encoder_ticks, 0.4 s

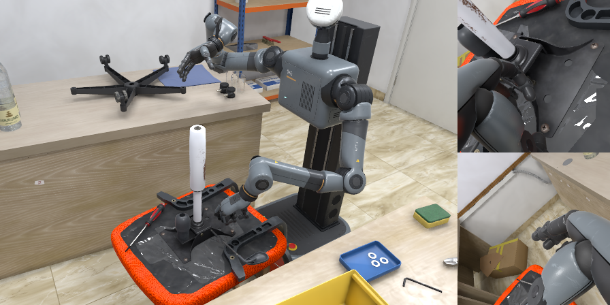R joints 36 66 6 127 -114 83 -62, 513 -141 1109, 48 77 -42, 74 -62 -27, 96, tips 17 -13 122, 29 106 124, 6 107 125, -18 107 121. L joints 11 28 -17 107 33 -77 6, 550 203 673, -15 -2 -99, -91 38 13, 25, tips 17 -18 108, 27 -75 109, 6 -43 74, -13 -40 66. Torso joints 509. Camera 1092 1025 1584, -45 -71 -54, -86 52 3
2460,2799,2118,3497,749,2997,1344,96,17,-13,122,29,106,124,6,107,125,-18,107,121,2174,2362,1856,3266,2420,1169,2116,25,17,-18,108,27,-75,109,6,-43,74,-13,-40,66,509

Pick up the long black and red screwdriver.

2461,2799,2118,3498,749,2997,1344,96,17,-13,122,29,106,124,6,107,125,-18,107,121,2178,2364,1860,3283,2424,1147,2124,25,17,-18,109,27,-75,109,6,-43,74,-13,-40,67,509
